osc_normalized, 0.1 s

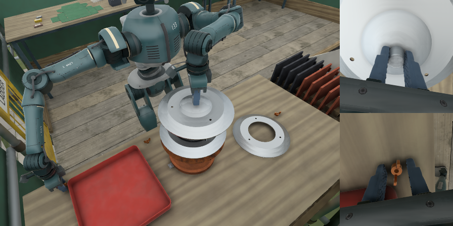R 289 -661 12, 0 0 -100, -100 0 0, 32. L 473 -87 347, 1 -1 -100, -87 50 -1, 23. Base. Camera 871 -412 829, -60 33 -73, 54 84 -7

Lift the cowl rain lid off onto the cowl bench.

[0.000, 0.000, 0.000, 0.000, 0.000, 0.000, 0.42, -0.029, 0.146, 0.018, 0.000, 0.000, 0.000, 0.97, 0.000, 0.000, 0.000]
